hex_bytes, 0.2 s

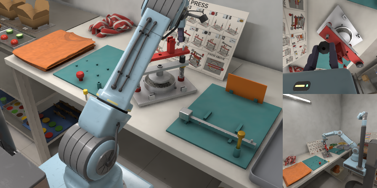R 144 517 1070, 11 99 -3, -21 -1 -98, 29. Base. Camera 1580, -1 59 81, 100 2 0

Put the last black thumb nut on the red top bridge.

7BD7BC8027808DBAF4FFF800800800
